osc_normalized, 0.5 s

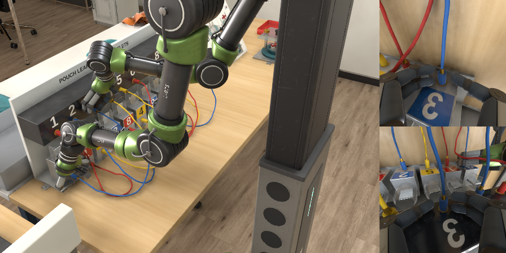R 580 55 204, 28 32 -91, -10 95 30, 29, tips 0 -24 130, 12 22 131, -12 22 131. L 561 209 28, 28 -32 -90, 10 95 -31, 28, tips 0 23 129, 12 -22 130, -12 -22 131. Base. Camera -337 856 971, 45 -68 -58, -84 -53 -2

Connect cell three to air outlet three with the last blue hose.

[-0.127, -0.066, 0.193, 0.000, 0.000, 0.000, 0.37, 0.000, -0.033, -0.002, 0.000, 0.039, -0.001, 0.000, 0.036, -0.001, -0.134, 0.195, 0.369, 0.000, 0.000, 0.000, 0.36, 0.000, 0.039, 0.001, 0.000, -0.039, -0.001, 0.000, -0.033, 0.002, -0.002, 0.000, 0.000]
